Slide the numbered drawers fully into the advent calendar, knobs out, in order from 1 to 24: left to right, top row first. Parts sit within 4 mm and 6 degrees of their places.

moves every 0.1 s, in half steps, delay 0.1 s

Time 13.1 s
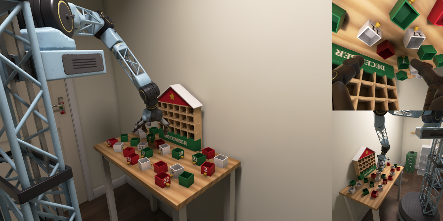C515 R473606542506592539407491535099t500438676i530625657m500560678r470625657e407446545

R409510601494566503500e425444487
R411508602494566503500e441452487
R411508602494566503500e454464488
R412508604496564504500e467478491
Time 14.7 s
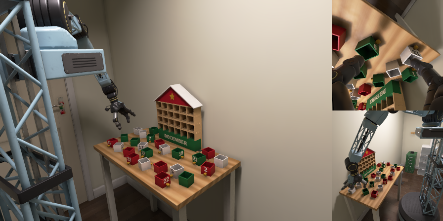C515 R415613609527596499533492594099t500438676i530625657m500560678r470625657e379454543

R507500498503498500500t500502500m500498500
R535502497506488500500t500506500m500494500
R571506494510474498500t500509500m500491500
R610508490515462498500t500511500m500489500
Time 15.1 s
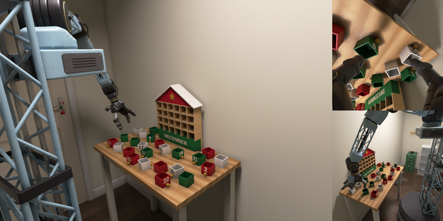C515 R419613609527596503528489595094t500440675i530625657m500557678r470625657e382451544

R626510488520456496500m500489500
R613506490518462498500t500506500m500488500
R582506491514470499500t500507500m500495500
R545502495507484501500t500504500m500495500
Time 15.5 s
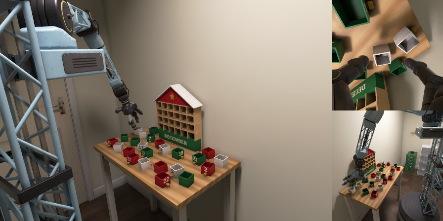C515 R442615607526594521500478598071t500449676i530625657m500544678r470625657e399447545

R515502498503494500500t500505500
Rt500505500
Rt500502500m500497500
Rt500507499i500495504m500488498r500495504
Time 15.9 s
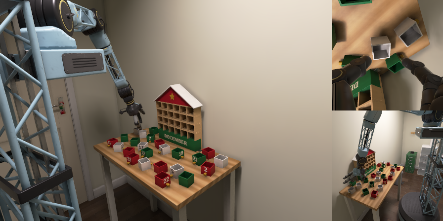C515 R445616607525594525495476597063t500455676i530625657m500541678r470625657e401447546

Rt500502500i500499500m500499500r500499500
R501498499i500501499m500502500r500501499
R503498500m500506501
Ri500502499
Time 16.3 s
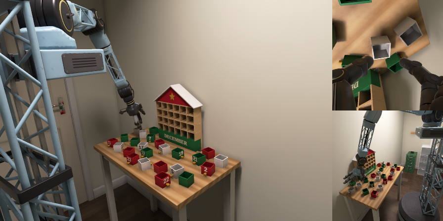C515 R445616607525594525496476597058t500457675i530624657m500538678r470624657e402447546

hold
hold
hold
R501504499
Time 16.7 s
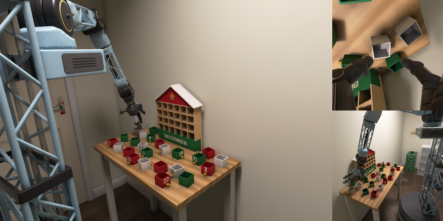C515 R446615607525594525496476597060t500457676i530625657m500540678r470625656e402447546

R504510498
R506512497500498500500
R507510498
R507510498
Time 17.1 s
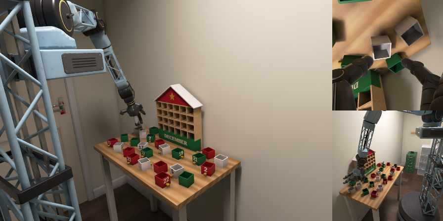C515 R446617607525594525495476597060t500457676i530625657m500540678r470625656e403449546

R504512498
R504512498500498500500
R504510498
R506510500
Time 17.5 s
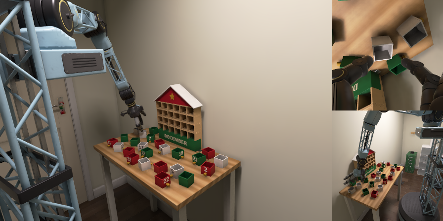C515 R447620606525594525494476597060t500457676i530625657m500540678r470625656e404451546

R504510498
R503512500
R501512499
R501512499
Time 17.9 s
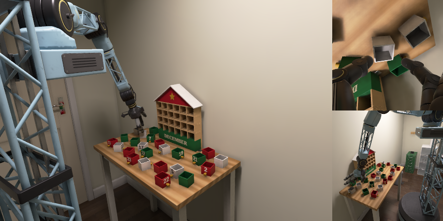C515 R448622606524594525494476597060t500457676i530625657m500540678r470625656e405453546

R501510499500498500500
R503510500
R503512500
R501512499
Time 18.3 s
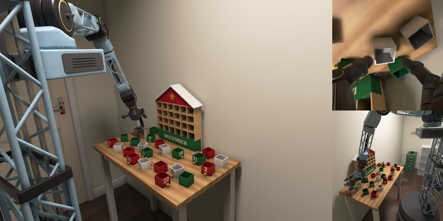C515 R449624606524594525493476597060t500457676i530625657m500540678r470625656e405455547

R500512500
R500512500
R500512500
R501512499
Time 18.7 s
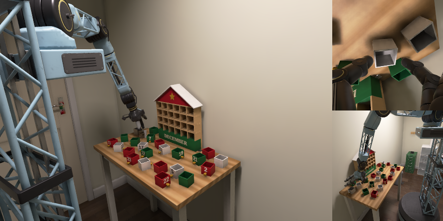C515 R449627606524594525493476597060t500457676i530625657m500540678r470625656e405458547

R500510500
R500512500
R500512500
R500512497
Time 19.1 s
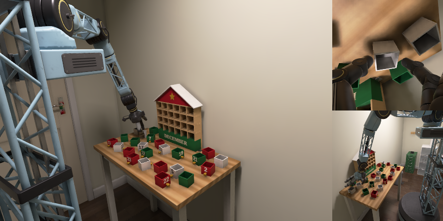C515 R449630606524594525493476597060t500457676i530625657m500540678r470625656e405460547

R500510500
R500512500
R500512500
R501512499
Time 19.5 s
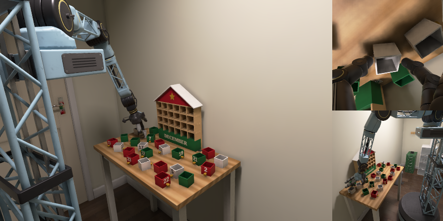C515 R449632606524594525493476597060t500457676i530625657m500540678r470625656e405463547

hold
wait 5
Rt500500501
hold
R500494500
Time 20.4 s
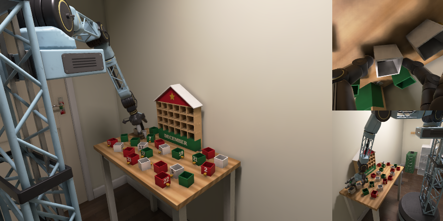C515 R449633606524594525493476597059t500458676i530625657m500540678r470625656e405464547

R500474500
R500450500
R500428500
R496426499
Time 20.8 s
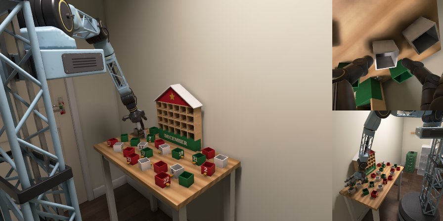C515 R449624606524594525493475597060t500457676i530625657m500540678r470625656e405455546

R486442501
R476466500
R482486499
hold
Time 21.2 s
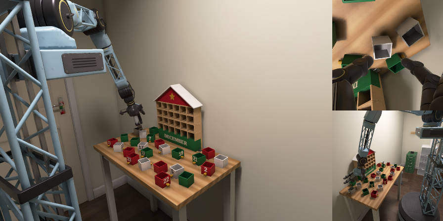C515 R445616606524594525493476597060t500457676i530625657m500540678r470625656e402447545

hold
hold
hold
hold
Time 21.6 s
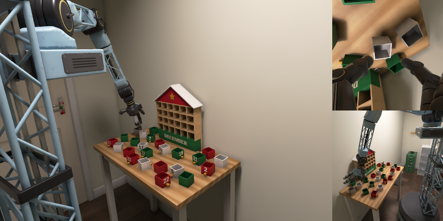C515 R445616606524594525493476597060t500457676i530625657m500540678r470625656e402447546

R499498501
hold
hold
hold
R500502500
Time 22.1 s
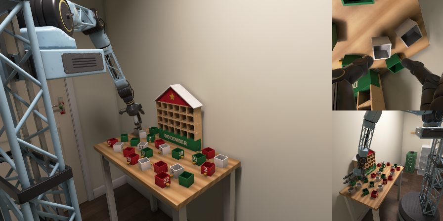C515 R445616606524594525493476597060t500457676i530625657m500540678r470625656e402447545

R501504499
R504508498
R506510500
R507512501
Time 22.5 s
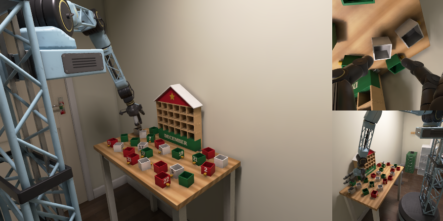C515 R446617606524594525493476597060t500457676i530625657m500540678r470625656e402448546

R506510500
R507510498
R507510498
R507510498501498501500
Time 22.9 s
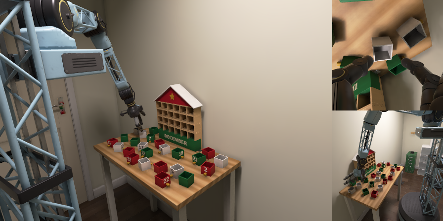C515 R447619606524594525493476597060t500457676i530625657m500540678r470625656e404450546

R506510500
R504510498
R501512499
R500512500
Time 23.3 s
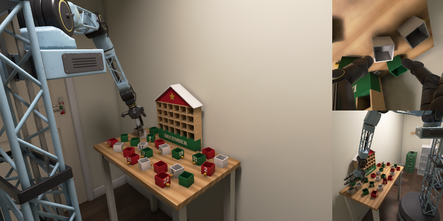C515 R448622606523594526492475597060t500457676i530625657m500540678r470625656e405452546

R503512500
R503512500
R503512500
R501510499
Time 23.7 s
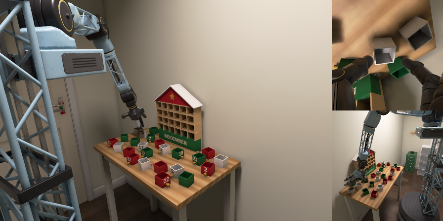C515 R448624606523594526492475597060t500457676i530625657m500540678r470625656e406455546

R501510499
R501510499
R500512500
R500512500
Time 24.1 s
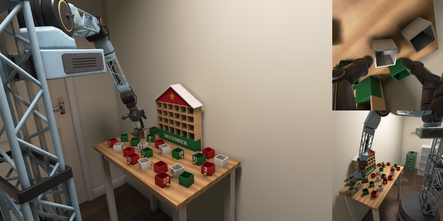C515 R448626606523594526492475597060t500457676i530625657m500540678r470625656e406457547

R500512500
R500512500
R500512500
R500512500
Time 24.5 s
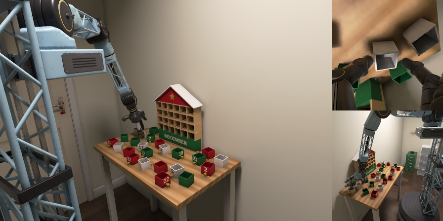C515 R448629606523594526492475597060t500457676i530625657m500540678r470625656e406459547

R501510499
R501512499
R500512500
R500512500
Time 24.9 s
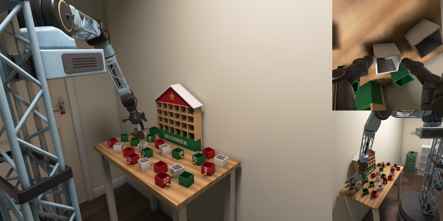C515 R448632606523594526492475597060t500457676i530625657m500540678r470625656e406462547

R500510500
R501508499
hold
R500500500t500500499
hold
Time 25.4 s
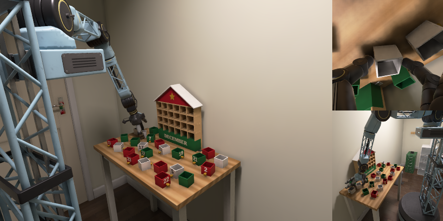C515 R448633606523594526492476597059t500458676i530625657m500540678r470625656e406463547

hold
hold
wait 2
R500474500
R500450500
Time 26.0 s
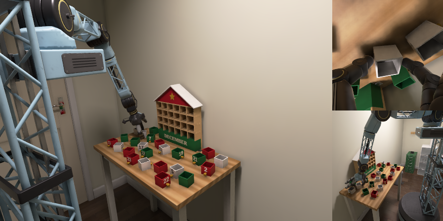C515 R448632606523594526492475597059t500458675i530625657m500540678r470625656e406462547

R500428500
R497428497
R489440500
R480462501
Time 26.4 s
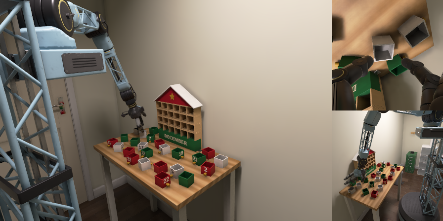C515 R447618606523594526492475596059t500458675i530625657m500540678r470625656e405448546

R484484499
R494494500499502499500
R501500499
hold
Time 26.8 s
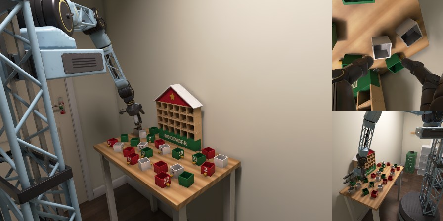C515 R445615606524594526493475597059t500458675i530625657m500540678r470625656e402446545

hold
R500500500
R501502501
R503506500
R506510500
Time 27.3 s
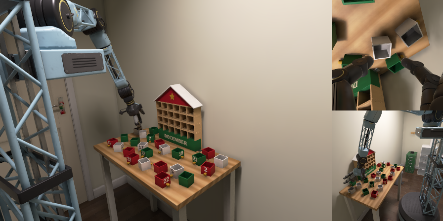C515 R446616606524594525493476597059t500458675i530625657m500540678r470625656e402447546

R506510500
R506510500500498500500
R506510500
R507512498
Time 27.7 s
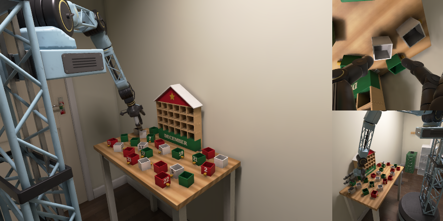C515 R447618606524594525492476597059t500458675i530625657m500540678r470625656e404449546

R506512500
R504510498
R503510500
R503510500
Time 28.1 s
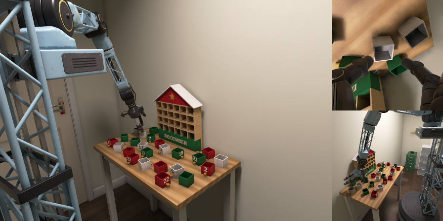C515 R448621606524594525492476597059t500458675i530625657m500540678r470625656e405451546

R503512500
R503512500
R503512500
R503512500
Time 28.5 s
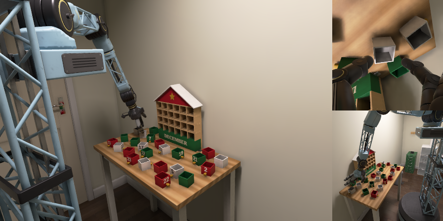C515 R448623606524594525492476597059t500458675i530625657m500540678r470625656e405454546

R501510499
R501510499
R500510500
R500512500
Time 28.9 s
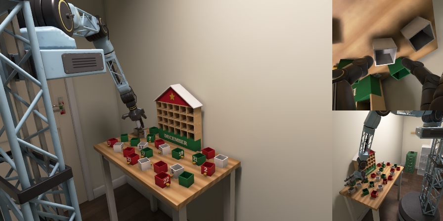C515 R448625606524594525492476597059t500458675i530625657m500540678r470625656e405456547

R500512500
R501512499
R501512499
R500512500
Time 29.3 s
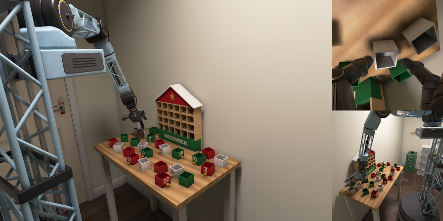C515 R449628606524594525492476597059t500458675i530625657m500540678r470625656e405459547

R500512500
R500512500
R500512500
R500512500
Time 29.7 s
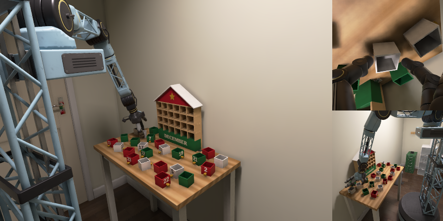C515 R448631606524594525492476597059t500458675i530625657m500540678r470625656e405461547

R500512500
R501510499
R501508499
hold
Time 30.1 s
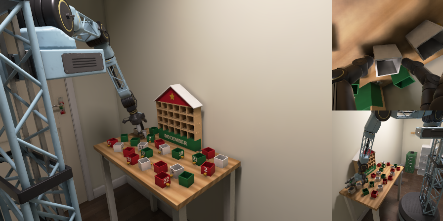C515 R449633606524594525492476597059t500458675i530625657m500540678r470625656e406463547

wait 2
Rt500503500m500497500
Rt500504500m500495500
hold
Rt500504500m500495500
Rt500504500m500495500
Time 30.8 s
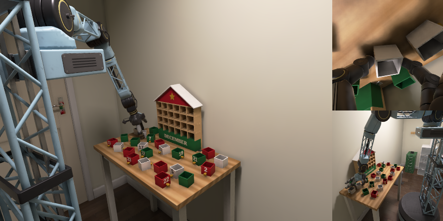C515 R449633606524594526492476597052t500461675i530625657m500536678r470625656e406463547

Rt500504500
Rt500501500m500498499r500499501
Rt500502500i500497503m500496499r500494505
Rt500503500i500495504m500495499r500493506
Ri500494505r500493506
